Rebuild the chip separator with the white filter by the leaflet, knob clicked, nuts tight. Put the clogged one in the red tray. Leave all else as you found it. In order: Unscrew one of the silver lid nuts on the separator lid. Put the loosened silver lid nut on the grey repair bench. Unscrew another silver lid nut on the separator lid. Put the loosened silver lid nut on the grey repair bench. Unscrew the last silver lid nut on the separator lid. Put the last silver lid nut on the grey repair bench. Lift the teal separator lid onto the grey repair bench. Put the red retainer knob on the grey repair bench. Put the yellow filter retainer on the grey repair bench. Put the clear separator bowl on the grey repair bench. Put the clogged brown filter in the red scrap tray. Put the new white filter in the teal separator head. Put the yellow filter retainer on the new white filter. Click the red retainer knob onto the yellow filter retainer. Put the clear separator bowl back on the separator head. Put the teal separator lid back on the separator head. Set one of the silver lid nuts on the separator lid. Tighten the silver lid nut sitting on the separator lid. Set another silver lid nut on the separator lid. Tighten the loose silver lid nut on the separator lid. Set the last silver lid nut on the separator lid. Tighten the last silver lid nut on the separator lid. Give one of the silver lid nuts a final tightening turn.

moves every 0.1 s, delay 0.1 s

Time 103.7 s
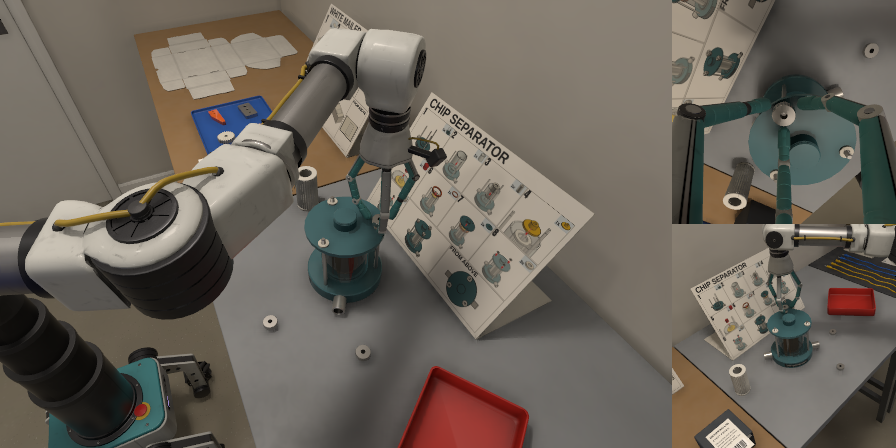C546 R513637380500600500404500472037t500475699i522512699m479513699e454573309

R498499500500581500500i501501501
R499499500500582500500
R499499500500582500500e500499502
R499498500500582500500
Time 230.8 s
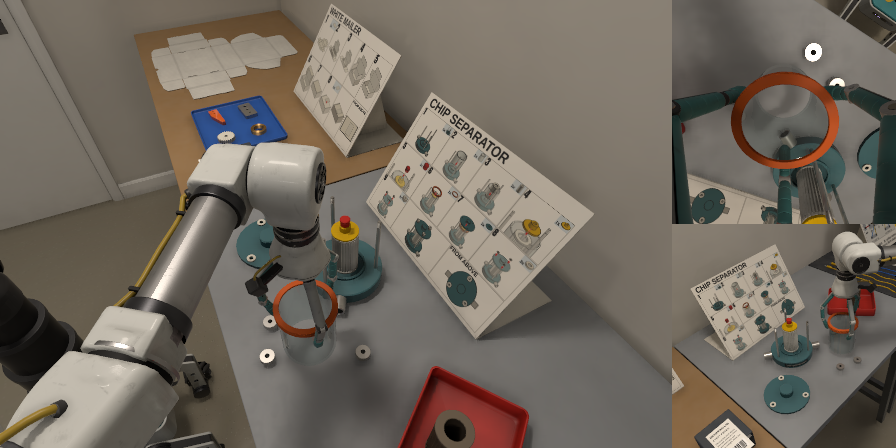C546 R481651339500600500462500593090t500448699i545526700m456526700e438581258

Rt500522498i471482495m528482495
Rt500524497i469481494m530481494
R499496501t500525497i469480494m531481494
R499483501t500524497
R499467502i470481494m530481494e501487502
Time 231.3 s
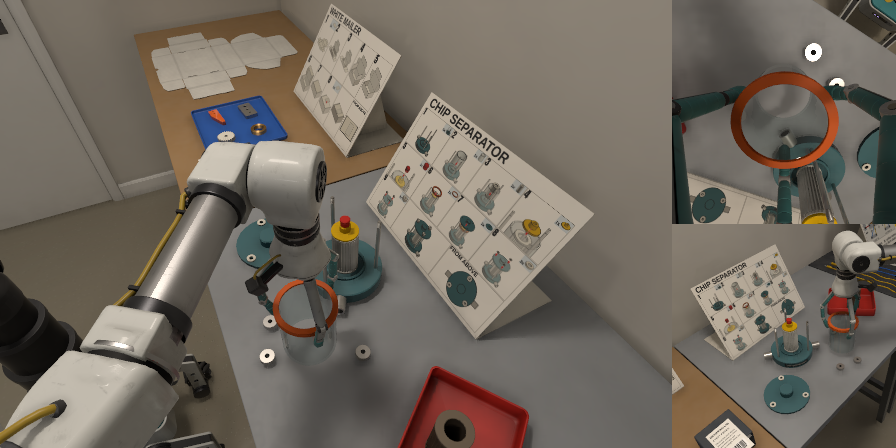C546 R481650339500600500462500593089t500448699i544526700m457526700e438581258

R499450503t500523497m529482494e501481502
R500439505e504476508
R501434508
R503433513t500522498i471482495m528482495
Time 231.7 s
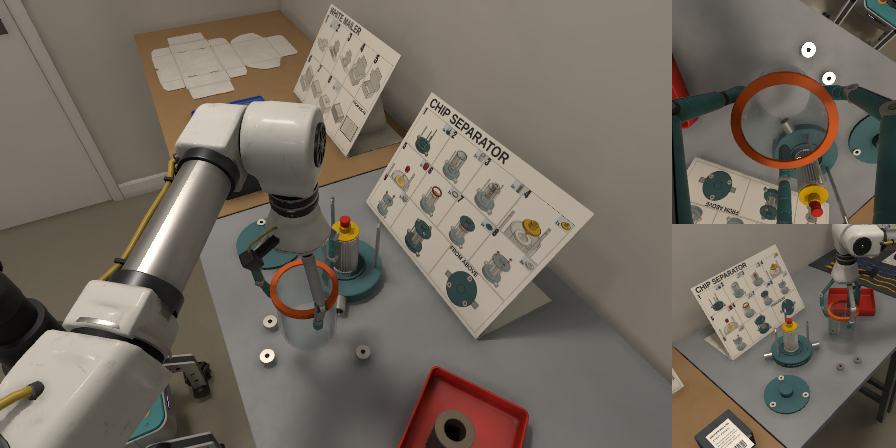C546 R482634340500600500462500593089t500449699i545526700m457526700e439574260

R506436522
R509442532
R514457544
R518471553e519477551
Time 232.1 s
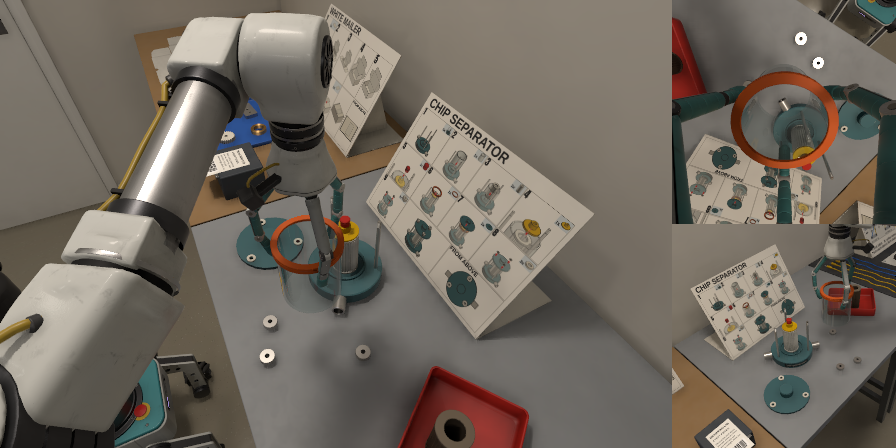C546 R485616348500600500462500593089t500448699i545526700m457526700e444568270

R520484560e517476555
R522492563e516479560
R522495563
R521499560
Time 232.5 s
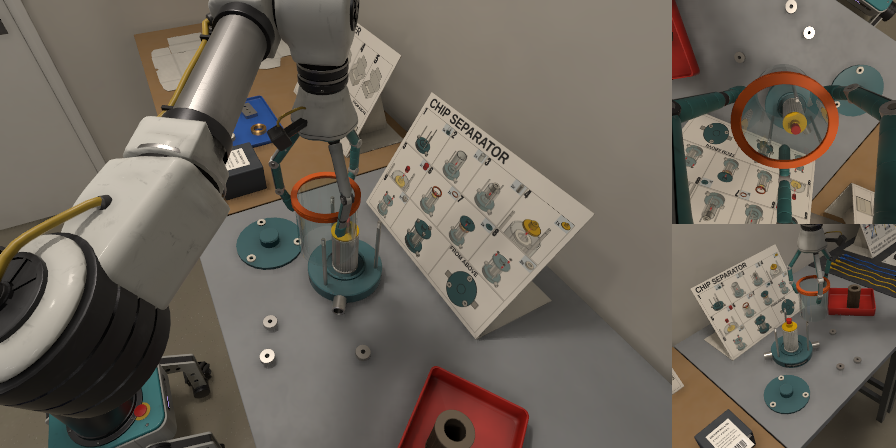C546 R493612370499600500462500593089t500448699i544526700m457526700e450561289

R517502550
R513505539
R507504524
hold
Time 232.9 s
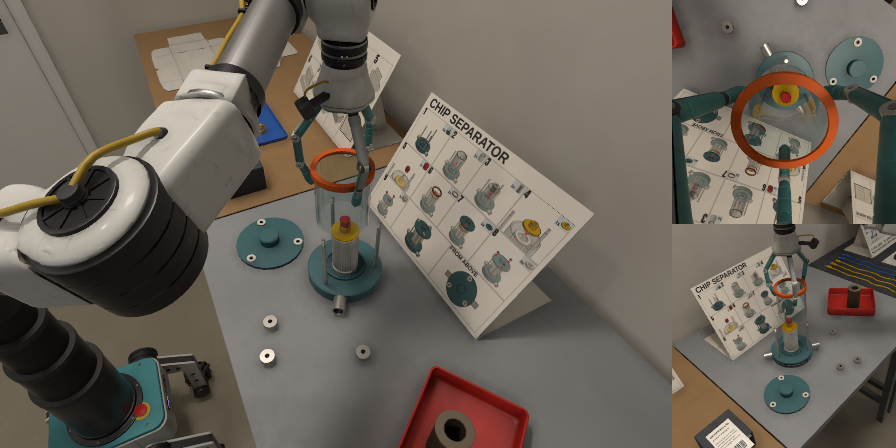C546 R497614381499600500462500593089t500448699i544526700m457526700e452561303

R500499505
hold
R498498501
hold
R498501501
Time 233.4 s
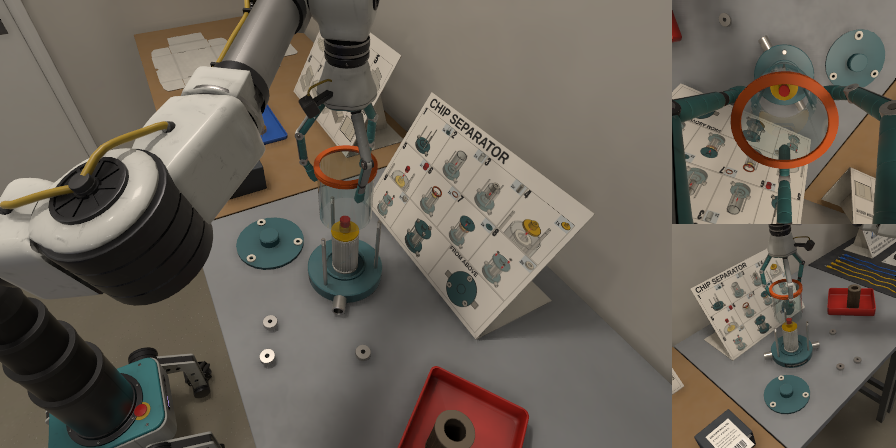C546 R497614382500600500462500593089t500448699i544526700m457526700e452561304

R498512500
R498527500i472481494
R499546500e503521494
R499560500
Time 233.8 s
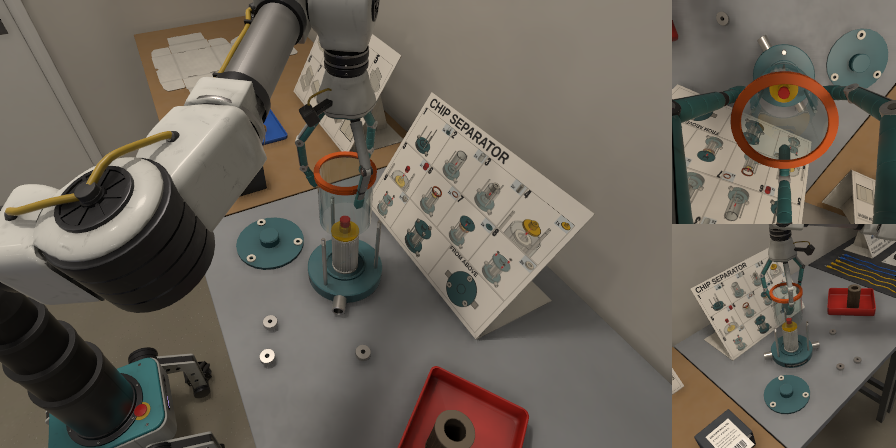C546 R497621382500600500462500593089t500448699i545526699m457526700e453564303

R499565501
R498563501
R498552500
R498541500
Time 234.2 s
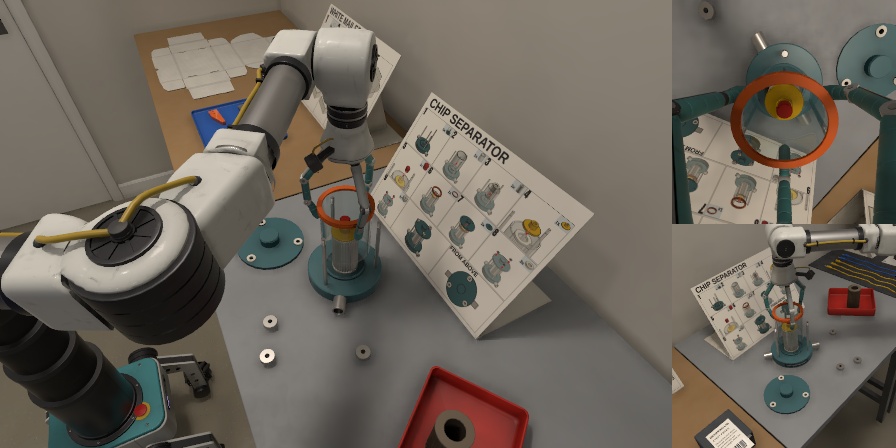C546 R498641382500600500462500593089t500448699i545526699m457526700e454574302

R498528500
R498520500e500508499
R498513501
R498509500
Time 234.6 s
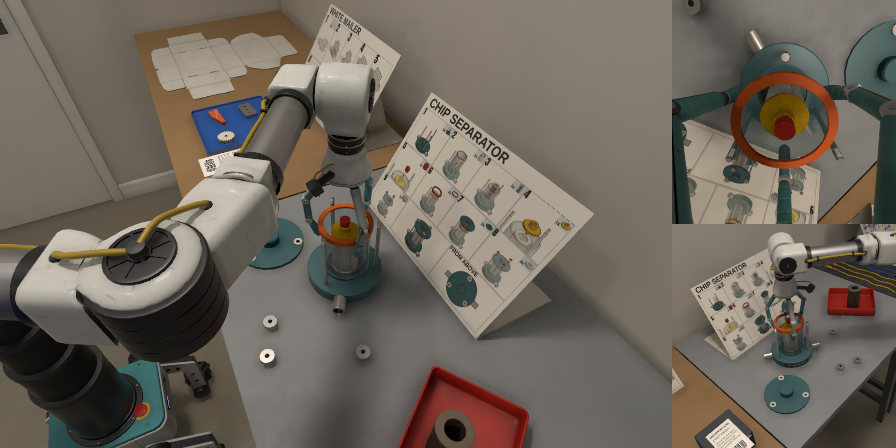C546 R498650382500600500462500593089t500448699i545526699m457526700e454577301

R498505501
Rm527481494
hold
hold
R499499500t500512499i485491498m514491498
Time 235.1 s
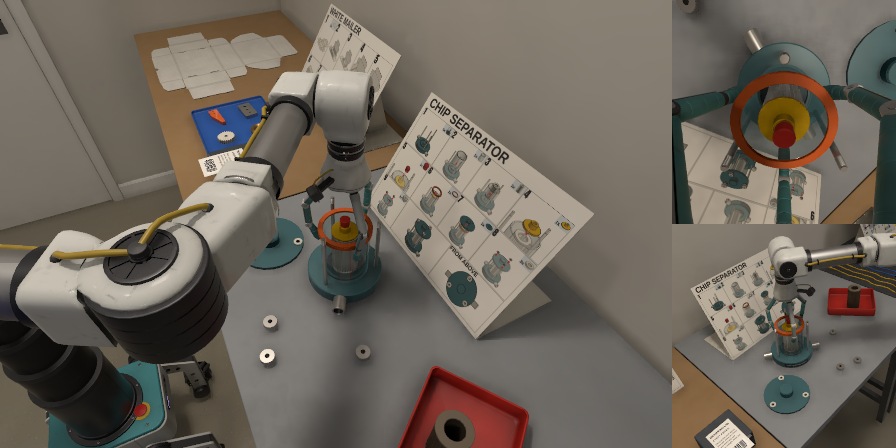C546 R498651382500600500462500593093t500447699i546527700m455527699e454578301

Rt500501500i500500501m500501500
Rt500499500i501501500m499501500
Rt500499500i501500500m499501500
Rt500498500i501500500m499500500
R498499501t500497500i502501500m498501500
Rt500492500i507504500m492504500
Rt500488500i511506500m488506500
Rm490505500
hold
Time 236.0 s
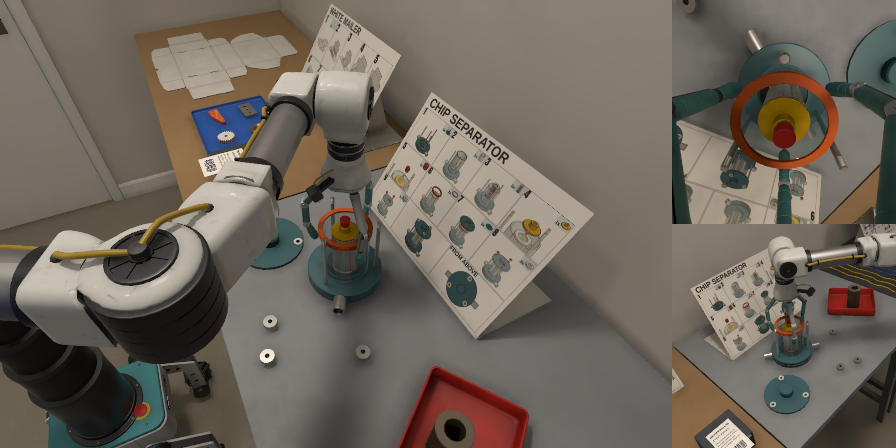C546 R497651382500600500462500593115t500435699i556532700m445532700e454578301

Rm498501500
hold
R499494500
R499485500
R499472500
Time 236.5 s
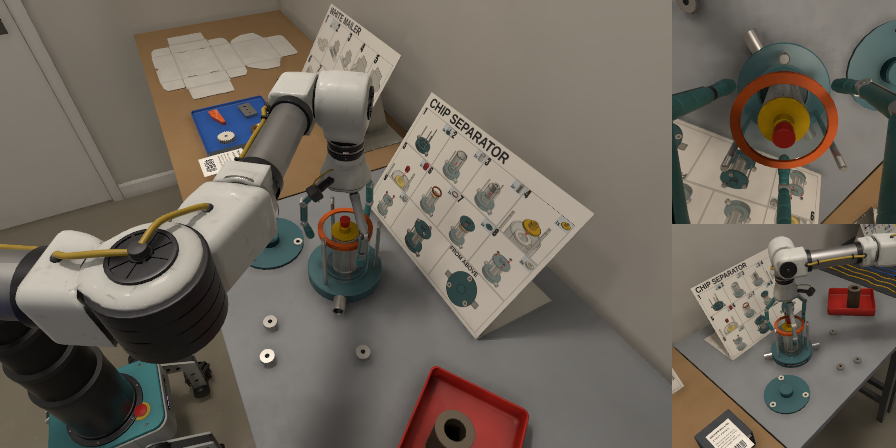C546 R498650382500600500462500593121t500433699i558533700m442533700e454577301

R498458501
R498452501
R497452501
R497463500
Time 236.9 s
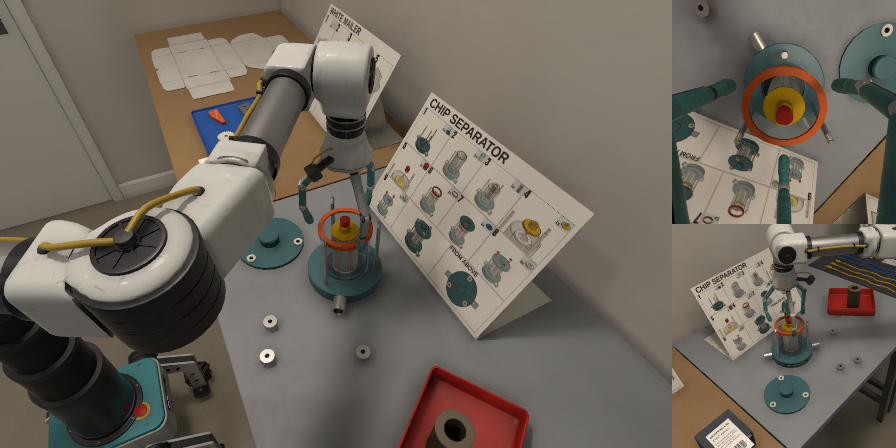C546 R497636382500600500462500593121t500433699i558533700m442533700e454572301

R497477500
Re500492502
hold
hold
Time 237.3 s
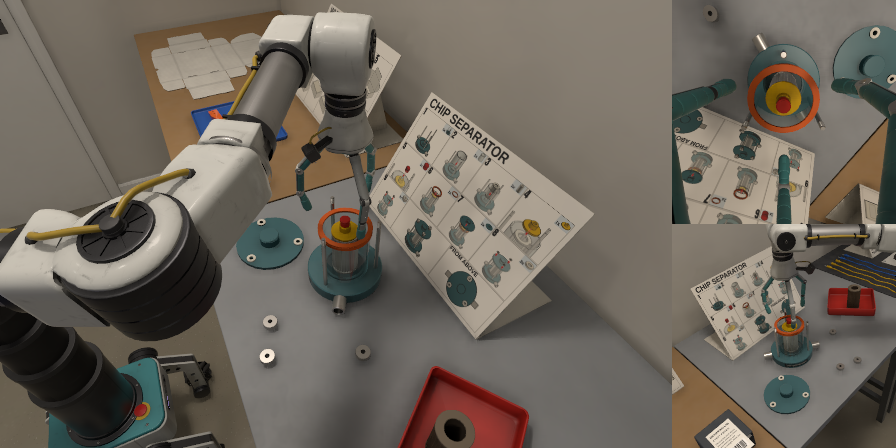C546 R497632382500600500462500593121t500433699i558533700m442533700e453569302

hold
hold
R486496507t500507501i496498500m505497500
R472494514t500513501i491495500m510494500
R456494522500499500500t500513500i490494500m510494500
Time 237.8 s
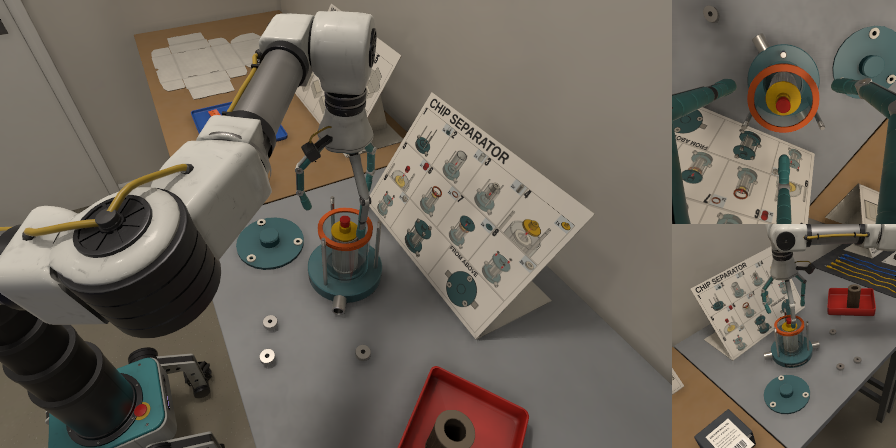C546 R496632383500600500462500593115t500437700i556532700m445532699e453568302

R446495527t500511500i490494500m510494500
R440497530500498500500t500512500i490494500m510494500
R437498532t500512500i490494500m510494500
R436500532t500512500i490494500m510494500e501498516
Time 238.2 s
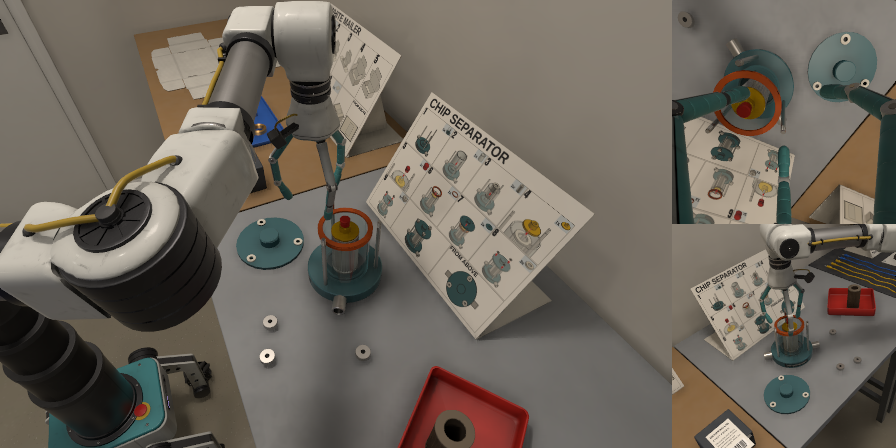C546 R480630391500600500461500592082t500454700i543524700m458524699e454568304

R438503531500499500500t500512500i489494500m510494500e501497520
R446517527t500505500i489494500m510494500e501505517
R455532522500498501500t500505500i495498500m504498500e502515514
R470549515e503525510
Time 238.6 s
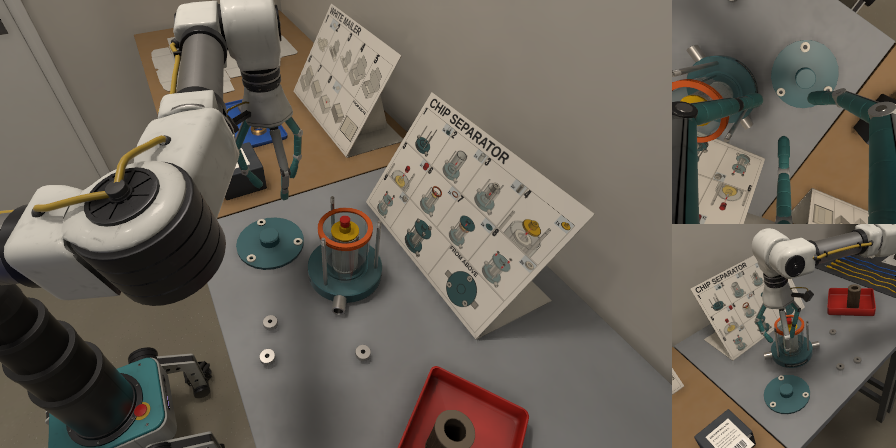C546 R462633401501600500460501592055t500466700i530517700m470517700e454568310

R482558509500498501500t500511498i491495498m510495498e502530505
R490564504t500501500i498498500m502499500e502533503
R494562502t500498500
R495556501501499500500i503502501
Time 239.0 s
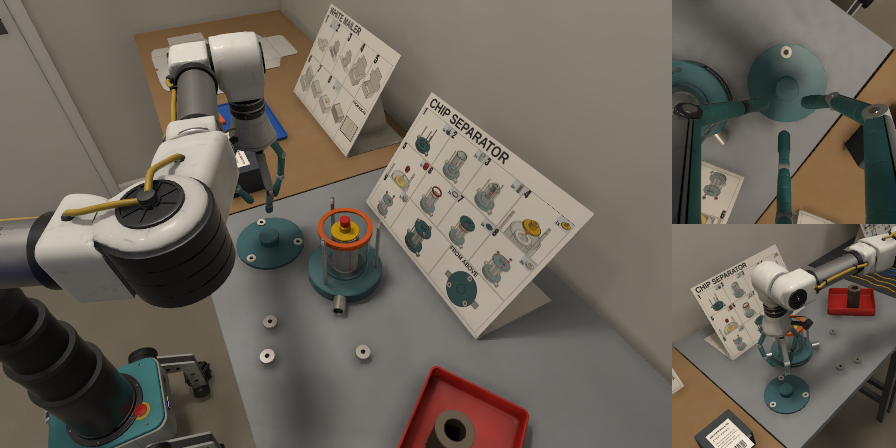C546 R456653404500600499458501591047t500470699i526515699m474515699e454577312

R497545501501498500500
R498529501
hold
hold
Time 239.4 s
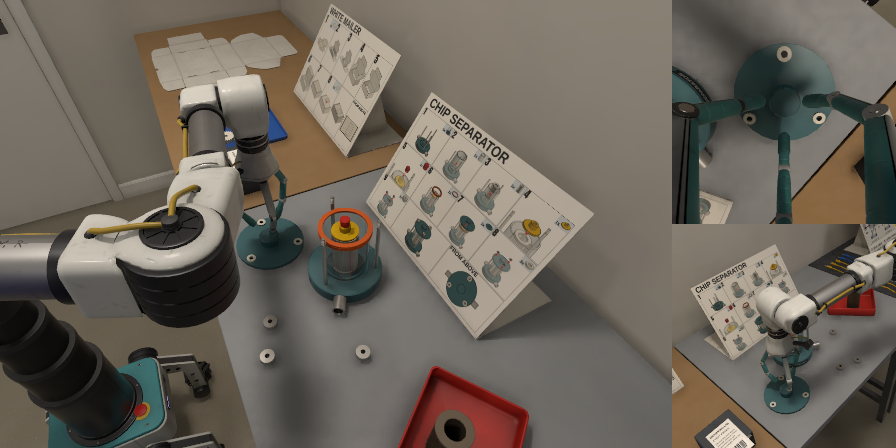C546 R455665404500600500457500590049t500469699i527516700m473516700e454584312

hold
hold
hold
R498506500
R498514501
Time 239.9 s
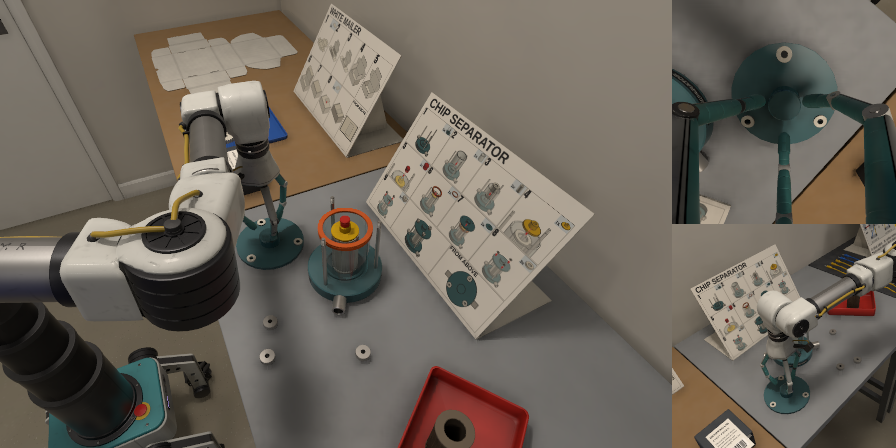C546 R455666404500600500457500590049t500469699i527516700m473516700e454584312

R498519500
R499519501
R499516500
R499512500
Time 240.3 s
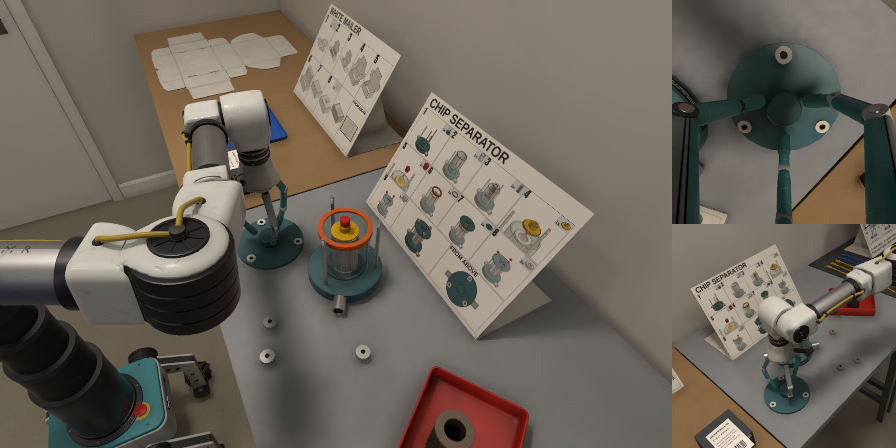C546 R455671404500600500457500590049t500469699i527516700m473516700e454588313

hold
R498504501
hold
hold
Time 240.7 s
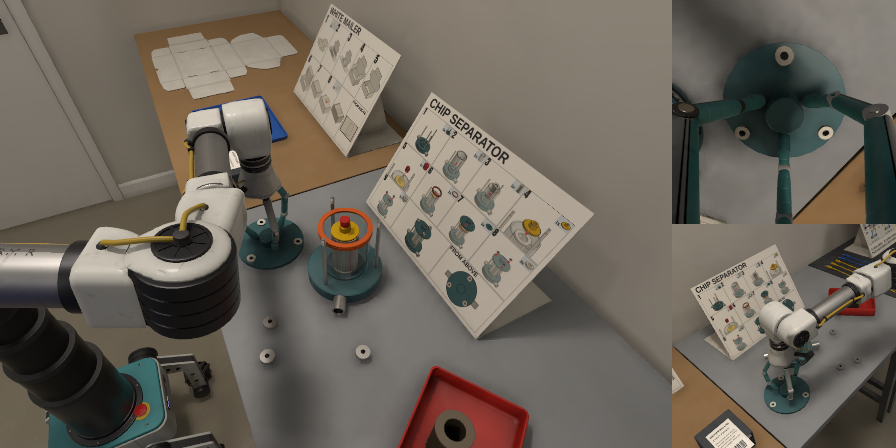C546 R455674404500600500457500590049t500469699i527516700m473516700e454589313

hold
hold
Rt500505500i496497500m504497500
hold
Rt500505500i496497500m504497500
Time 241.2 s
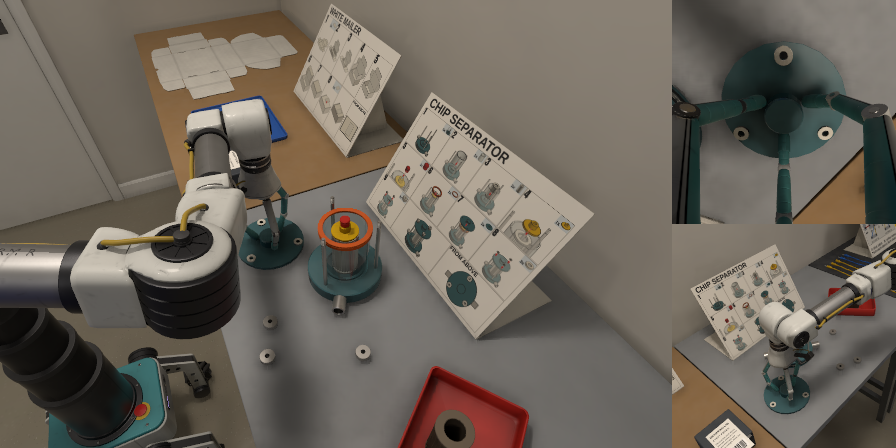C546 R455674404500600500457500590043t500472699i524514700m476514699e454589313

Rt500507498i491495497m509495497
Rt500520494i474485490m525486491
Rt500531488i461477482m537479483
R499495500t500527490i465479485m533481486
R499490500t500524492i468480486m530482487
R499482500t500523493i469480487m529482488
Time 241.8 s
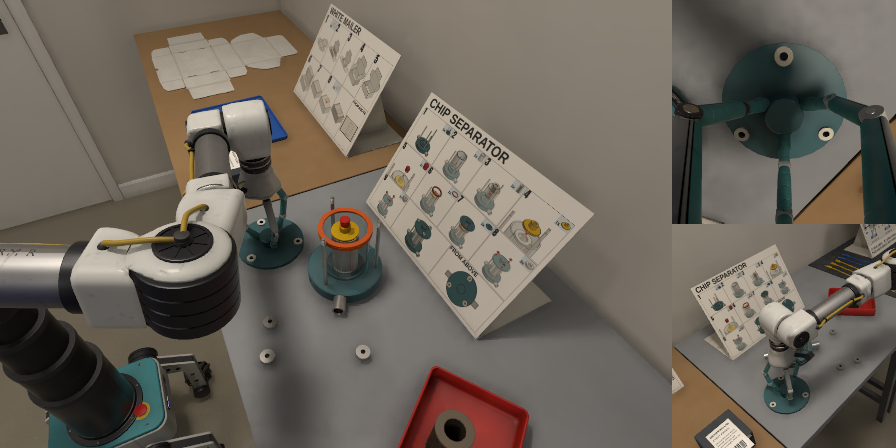C546 R455674404500600500457500590037t500476698i522514699m479513699e454589313

R499475501e501485499
R498476501
R498481501
R498489500
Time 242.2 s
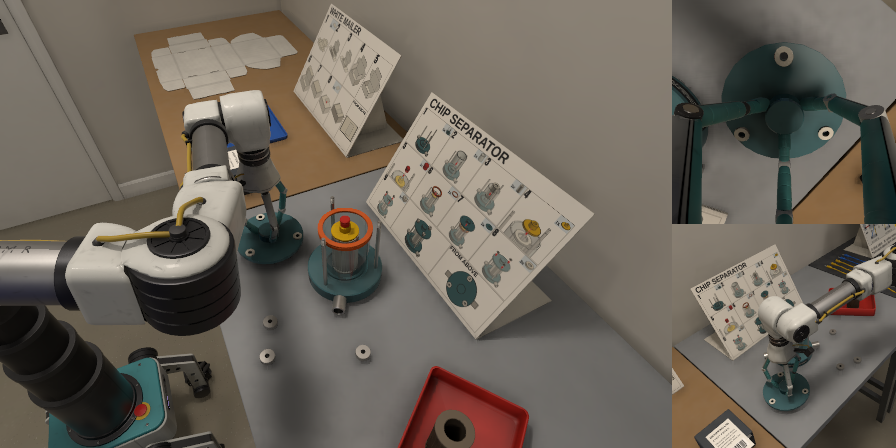C546 R455668404500600500457500590037t500475698i522514699m479513699e454585312

hold
hold
Rt500522493i470480487
hold
R499488501
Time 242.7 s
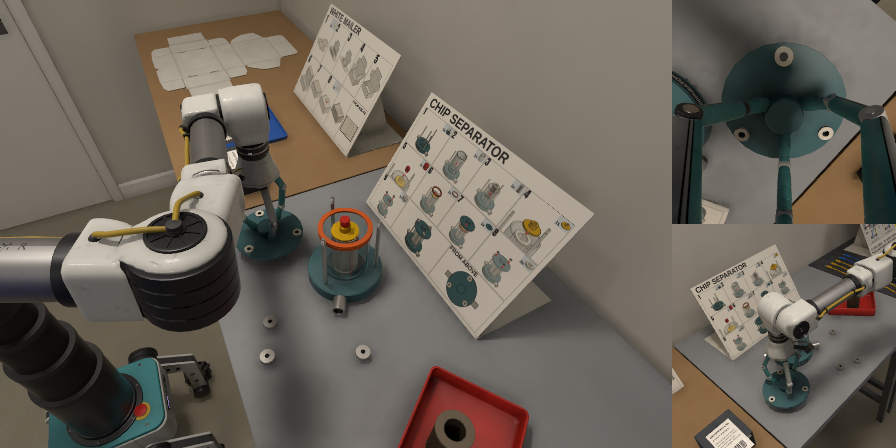C546 R455667404500600500457500590037t500475698i522514699m479513699e454585312

R499471501500501500500
R499452501t500523492i469479486m530481487
R499436500500502500500
R500428499e499465498
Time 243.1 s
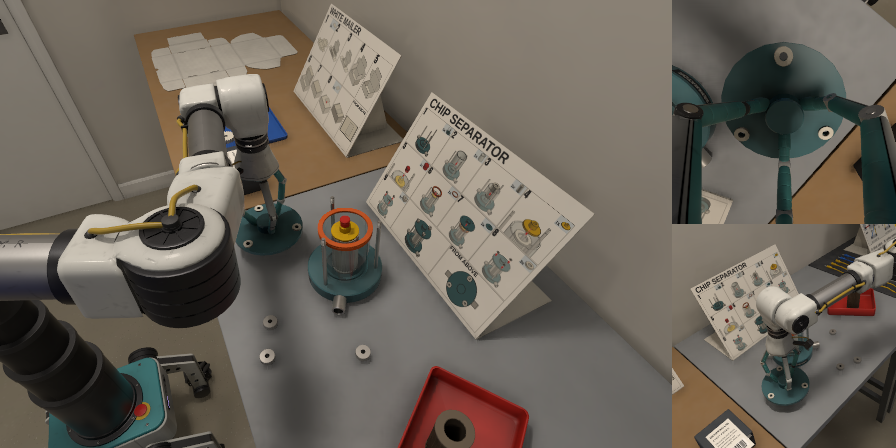C546 R455656404500600500458500591037t500475698i522513699m479513699e455579312

R501424499t500525492i467479485m531481486
R508426495499501500500t500526491i465478484m533480485
R519433490499501500500e496466492
R534447482499502500500
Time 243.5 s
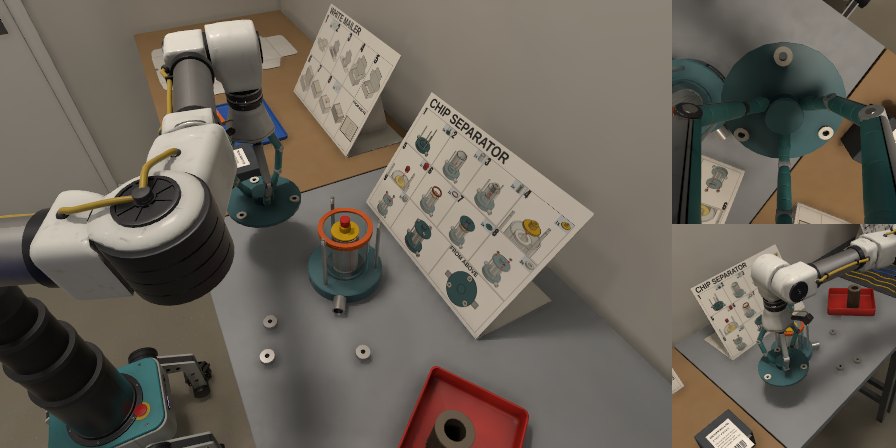C546 R457636403500600500459500591037t500475698i522513699m479513698e454568311

R548464475
R558481469500502500500
R563491466t500526492i465477484m533479485
R564496466500502499500
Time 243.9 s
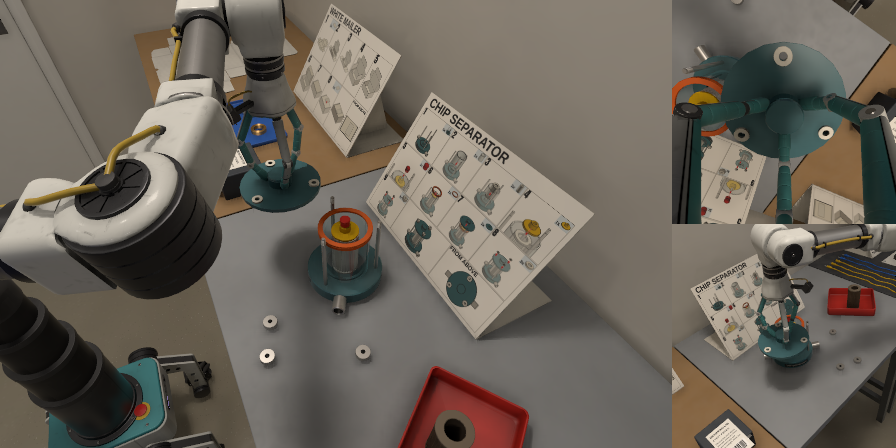C546 R472625395499600500460500592037t500475698i522513699m479513698e453565305

R563498466
R556502470e500505492
R544509477499501499500e500507496
R528512485t500525492i466477484m532480486e499507497
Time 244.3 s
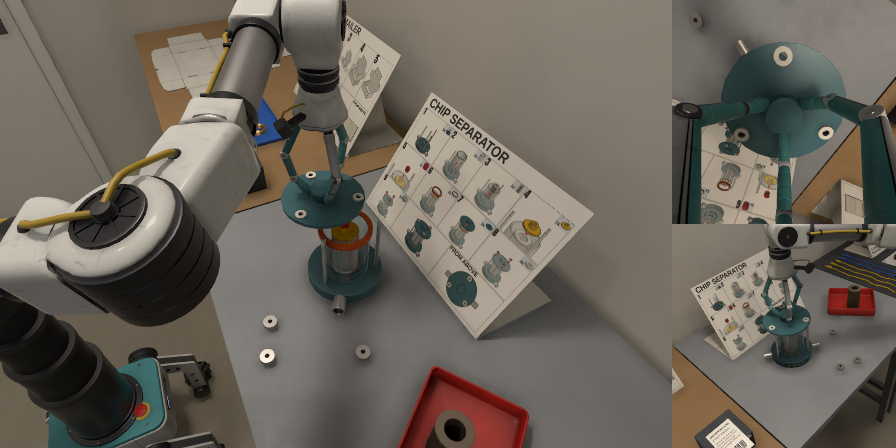C546 R492626385499600500462500592037t500475698i522513699m479512698e453567302

R513509492500501499500e501505498
R505503497500501499500e501503498
Re500500500
hold
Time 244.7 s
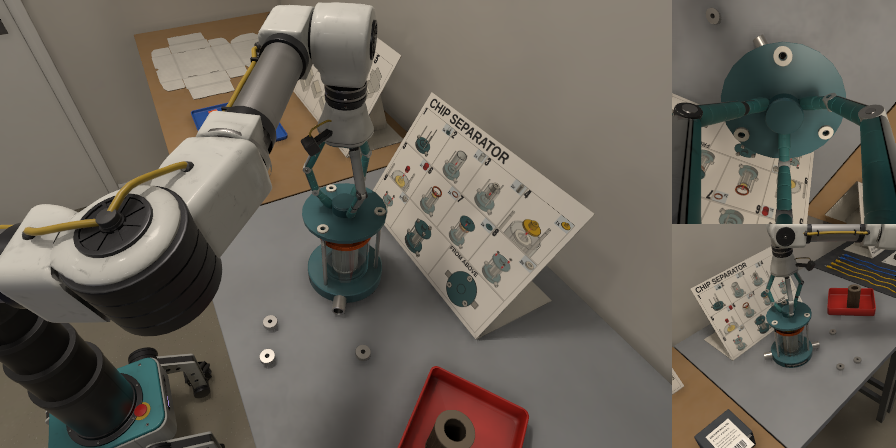C546 R497629382500600500462500593037t500475698i522513699m479512699e453568302

hold
hold
R497499501
R497501501500501500500
R497503501
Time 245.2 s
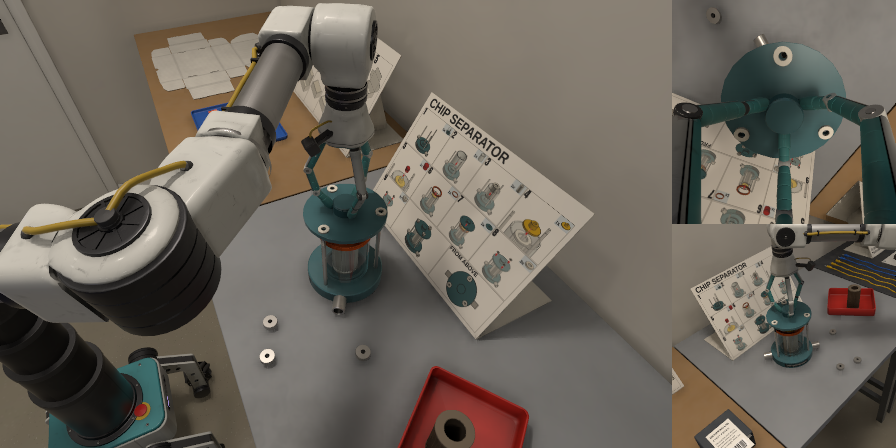C546 R497629382500600500463500593037t500475698i522513699m479512699e453568302

R498504501
R498504501
R498504500
R498504500
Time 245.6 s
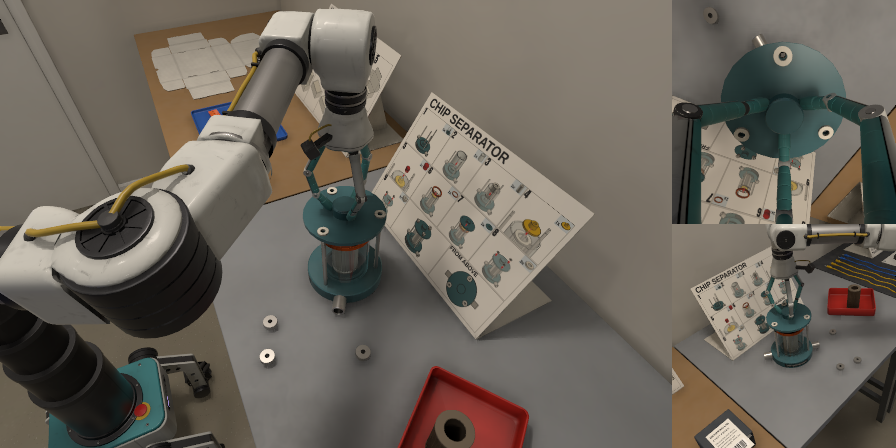C546 R497632382500600500464500593037t500475698i522513699m479512699e453569302

R498504500
R498504501
R498505501m532479485
R498505501
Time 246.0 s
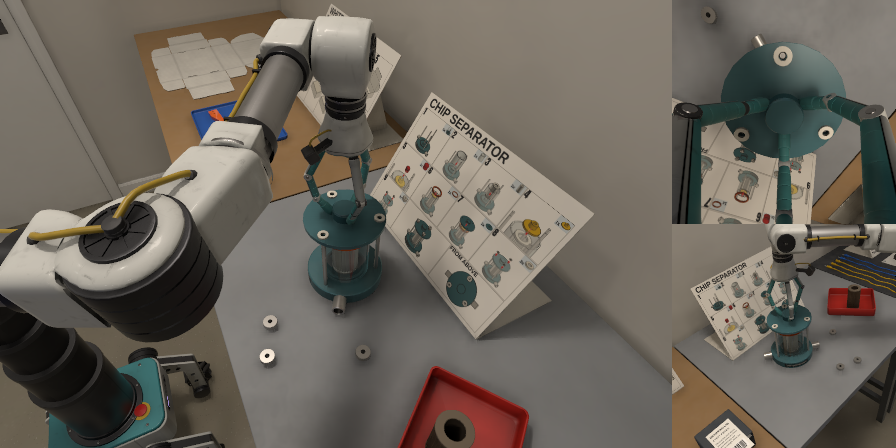C546 R497634382500600500464500593037t500475698i522513699m479512699e454570302

R498505500
R498506500
R498506500
R498507500
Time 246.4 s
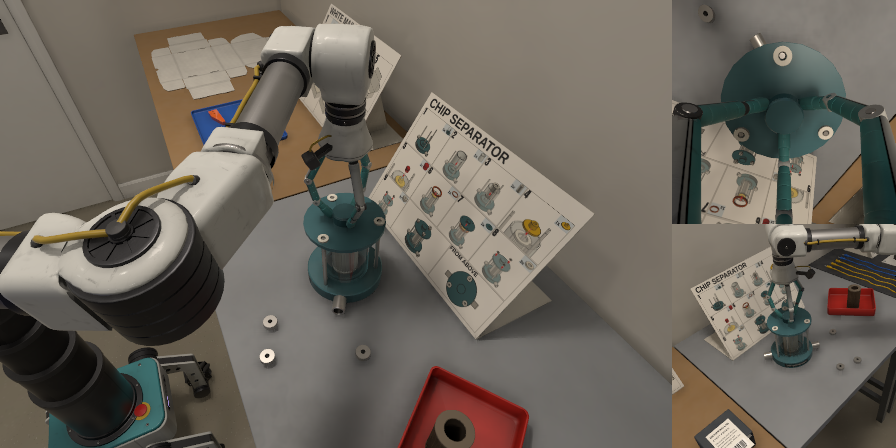C546 R497636382500600500464500593037t500475698i522513699m479512698e454571301

R498507500
R498508500t500528491i464476483m534478484
R499507500t500530490i462476482m536477483
R499506500t500532489i460475480m537476482
